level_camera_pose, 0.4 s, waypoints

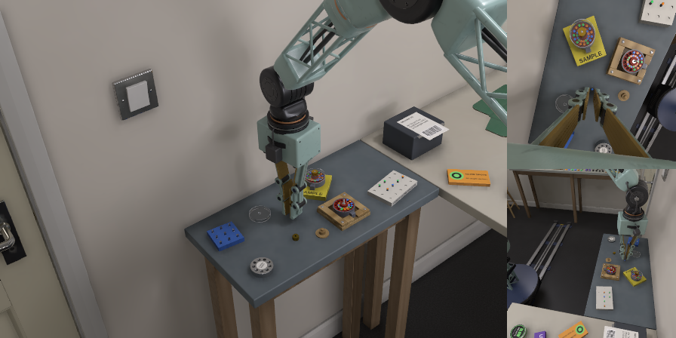R 28 952 1112, 0 100 1, 72 0 -69, 12. Camera 990, -4 60 80, 100 7 0
R507738528500600501572500431012

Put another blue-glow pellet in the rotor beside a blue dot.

R507741528500600501572500431013
